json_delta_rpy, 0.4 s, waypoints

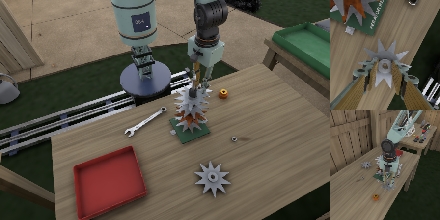R 817 58 91, -1 0 -100, -96 -28 1, 34. Camera 1362 -327 741, -58 21 -79, 39 92 -4

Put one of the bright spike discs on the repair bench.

{"arm": {"position": {"x": 0.0, "y": 0.0, "z": -47.2}, "rotation": {"roll": 0.1, "pitch": -0.3, "yaw": -0.1}, "grip": 0.13}}
